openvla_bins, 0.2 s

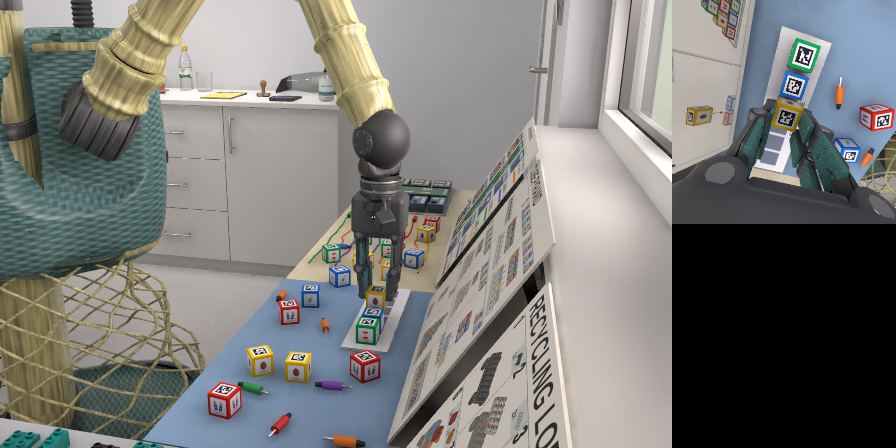R 68 95 1060, 0 96 28, -97 -7 25, 29. Base. Camera 1168, 0 -96 -29

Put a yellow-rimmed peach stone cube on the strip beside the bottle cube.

128 139 131 128 128 128 48 128 128 128
